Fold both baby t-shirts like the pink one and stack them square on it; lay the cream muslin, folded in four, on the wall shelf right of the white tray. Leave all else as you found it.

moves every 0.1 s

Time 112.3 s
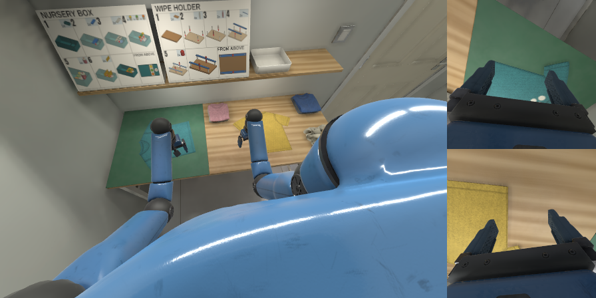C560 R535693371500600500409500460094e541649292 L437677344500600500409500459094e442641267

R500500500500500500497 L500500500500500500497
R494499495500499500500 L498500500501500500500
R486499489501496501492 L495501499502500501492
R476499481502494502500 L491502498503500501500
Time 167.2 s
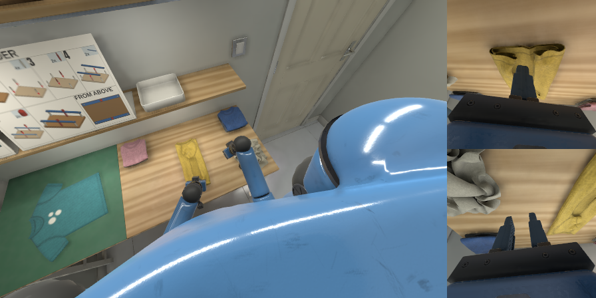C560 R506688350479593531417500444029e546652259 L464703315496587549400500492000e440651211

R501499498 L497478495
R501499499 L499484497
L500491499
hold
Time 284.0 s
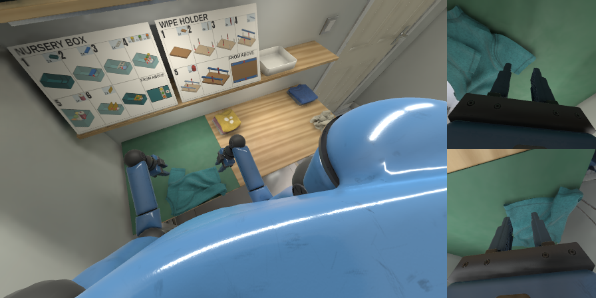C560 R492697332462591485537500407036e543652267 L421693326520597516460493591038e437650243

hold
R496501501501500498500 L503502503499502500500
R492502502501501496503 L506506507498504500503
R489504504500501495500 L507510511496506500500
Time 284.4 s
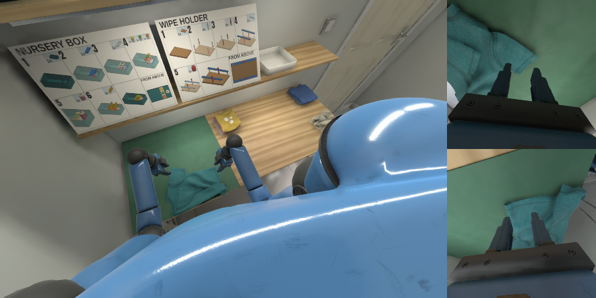C560 R491698333465592486536500407036e543652268 L422694328520597514463495593038e437649246

R487507505500501494505 L507512512495507500505
R488509504501501493500 L507513511495507500500
R490509502501501493500 L505514509496507500506
R492510501501501495500 L504515507497506500500
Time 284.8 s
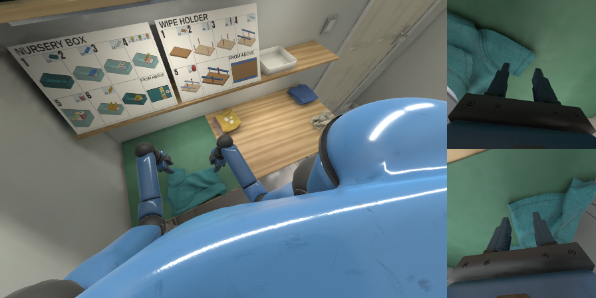C560 R485702334475596487535497406041e540652272 L425701333521598503474502597044e436647253

R494511501 L502516506
R495514500 L501517504500501500500
R496516500 L500517504
R498514500 L500514503
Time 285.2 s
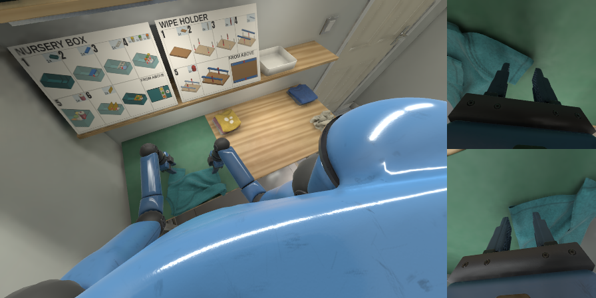C560 R483709335476596488534497406041e539652274 L426709335521598502476503597044e435646257

R499510500 L500509502
L500505500500500500500
R500501500
hold
L500499500
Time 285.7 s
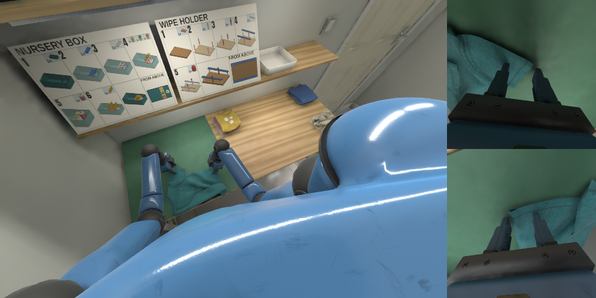C560 R483711335475596488534497406041e539652274 L426711335521598502476503597044e435645258

hold
R500500500 L499500500
R500501500 L498501499
R500502500 L498501499
L498501499
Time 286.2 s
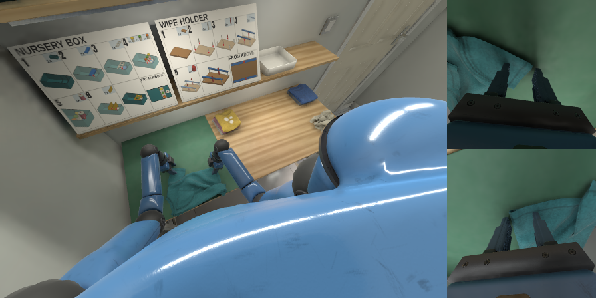C560 R483711335475596488534497406041e539652274 L425711335521598502476503597044e435645258

L499501499
hold
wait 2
R500500499 L500500500
R500501499 L500501500
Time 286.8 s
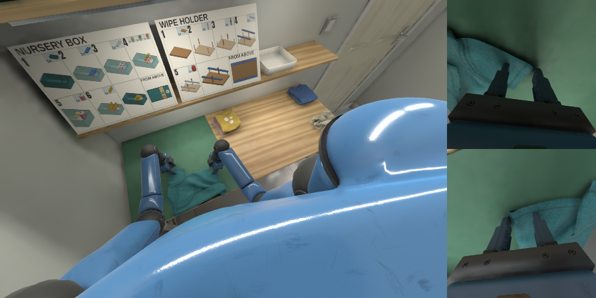C560 R483712334475596488534497406041e539652274 L425712335521598502476503597044e435645258

R500502500 L500502500
R500502500 L500502500
R500502500 L500502500
L500502500
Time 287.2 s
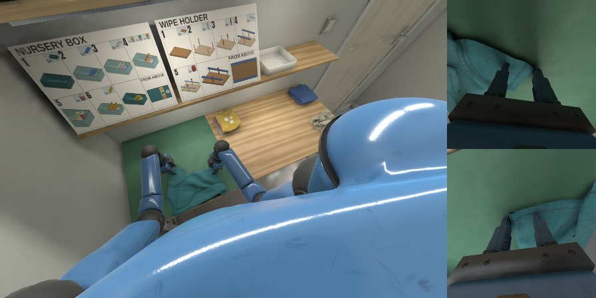C560 R483712335475596488534497406042e539652274 L425713335521598502476503597044e435645258

R500501500
R500502500 L500501500
L500502500
R500502500
L500502500
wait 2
R500502500500500500493 L500502500500500500494
hold
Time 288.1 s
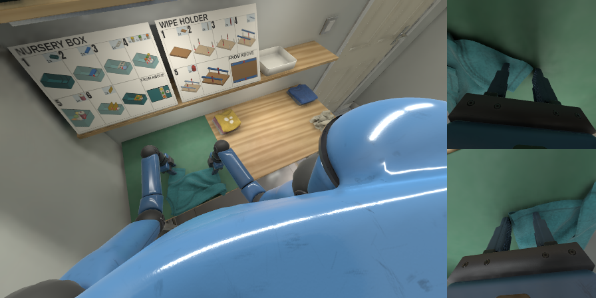C560 R483713335476596488534497406042e539652274 L425713335521598502476504597044e434645258

hold
R500502501500500500490
hold
R499502502501500500509
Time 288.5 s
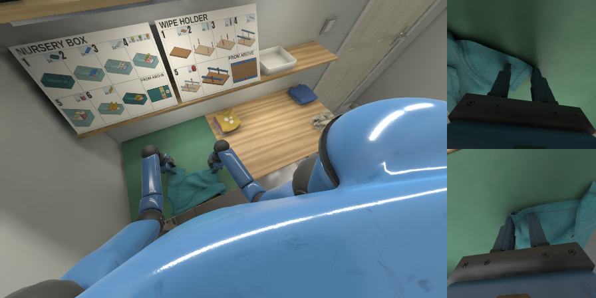C560 R483713335476596487534496406027e539652275 L425713335521598502476504597039e434645259

hold
L500503501
hold
hold
hold
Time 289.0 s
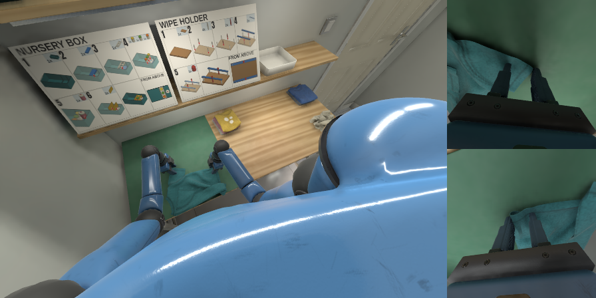C560 R483713335476596488534497406035e539652275 L425713335521598501476504597039e434645259

hold
hold
R500502500
R500502499500500500495 L500502500501500500491
R501503498 L500503499
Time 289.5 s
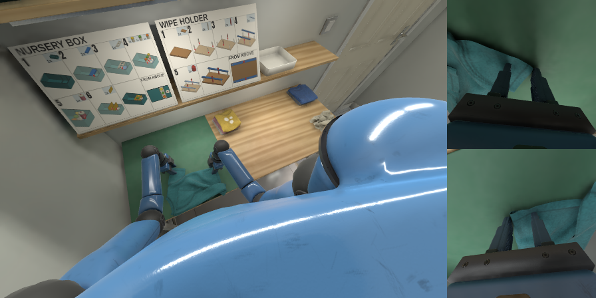C560 R483713335476596488534497406036e539652274 L425713335521598502476503597038e434645258

R501503497500500500490 L500503498500500500490
R502502496 L501503497
R501502497500500500490 L501503496
R501503498 L501503497501500500490
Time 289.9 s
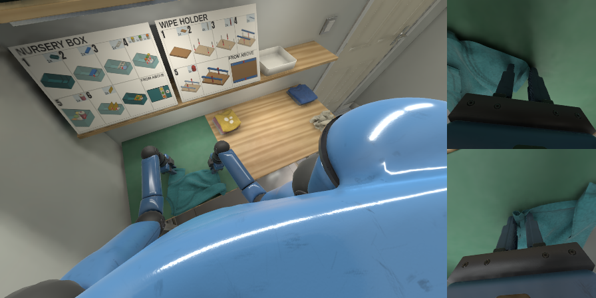C560 R483713334476596488534497406020e539652274 L425713334521598501476504597022e435646258

R501502498500500500492 L501503496500500499490
R501502497 L500503497500500500494
R501503498500500500497 L501502497500500500491
R501502497 L501502497
